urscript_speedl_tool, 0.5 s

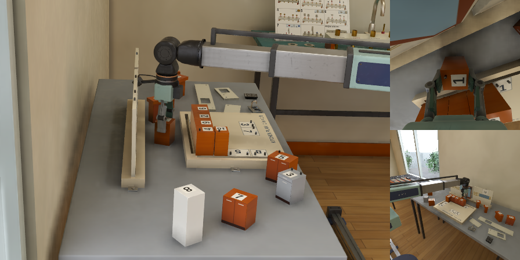R -55 687 1771, 0 100 0, 30 0 96, 49. Camera 717, 2 37 93, 100 -5 0

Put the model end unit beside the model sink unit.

speedl(in_tool([-0.008, 0.022, -0.116, 0.00, 0.00, 0.19]), a=5)
rq_move(151)
